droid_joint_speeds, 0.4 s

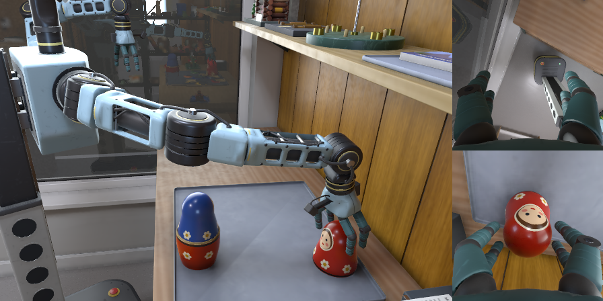R joints 74 70 -80 46 93 -71 -107, 493 -645 92, 20 -3 -98, 15 99 0, 84, tips 19 -51 131, 19 50 131, -19 50 131, -19 -50 131. L joints 0 118 23 116 125 -96 124, 363 326 337, 0 0 -100, 0 -100 0, 112, tips 19 66 131, 19 -66 131, -19 -66 131, -19 66 131. Torso joints 707. Base. Camera -102 -1002 588, 53 74 -41, 82 -58 2

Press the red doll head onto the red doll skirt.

[-0.04, -0.03, 0.01, -0.04, 0.02, 0.03, -0.02, 0.24, 0.000, 0.000, 0.000, 0.000, 0.000, 0.000, 0.000, 0.000, 0.000, 0.000, 0.000, 0.000, 0.00, 0.00, 0.00, 0.00, 0.00, 0.00, 0.00, 0.00, 0.000, 0.000, 0.000, 0.000, 0.000, 0.000, 0.000, 0.000, 0.000, 0.000, 0.000, 0.000, 0.000, 0.000, 0.000, 0.000]
